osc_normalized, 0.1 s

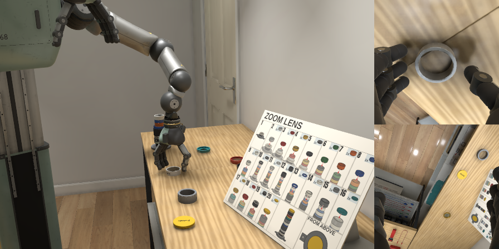R 515 45 1348, 0 0 -100, 0 100 0, 126, tips 0 -75 145, 23 74 147, 0 74 147, -23 74 147. L 380 394 882, -3 -1 -100, 93 36 -3, 71, tips 0 44 145, 23 -43 147, 0 -45 147, -23 -43 147. Base. Camera 1449 -395 1363, -76 61 -24, 64 77 -5

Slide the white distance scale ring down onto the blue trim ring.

[0.000, 0.002, 0.000, 0.000, 0.000, 0.000, -1.00, 0.000, 0.000, 0.000, 0.000, 0.000, 0.000, 0.000, 0.000, 0.000, 0.000, 0.000, 0.000, -0.003, -0.001, -0.030, 0.000, 0.000, 0.000, -0.05, 0.000, -0.022, 0.000, 0.000, 0.016, -0.003, 0.000, 0.027, 0.006, 0.000, 0.017, 0.000, 0.000, 0.000, 0.000]
